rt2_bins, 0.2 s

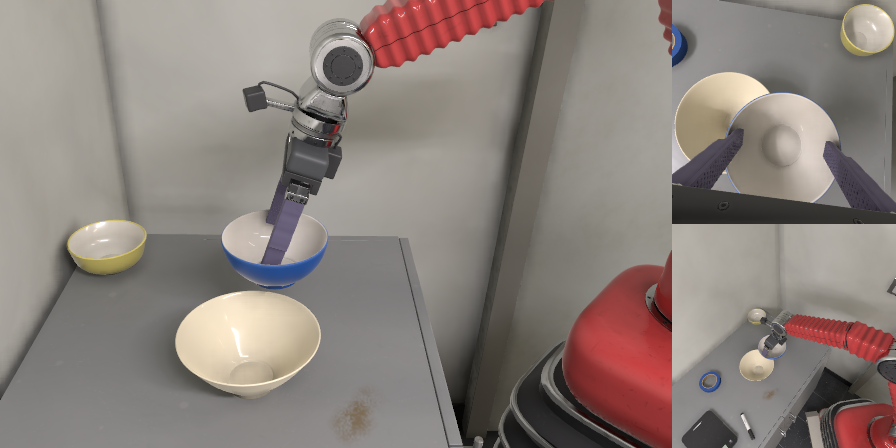R 495 472 167, 23 21 -95, 70 -72 1, 113. Camera -58 963 626, 57 -64 -51, -73 -68 3

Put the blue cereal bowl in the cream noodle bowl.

0 110 161 126 128 128 142 1
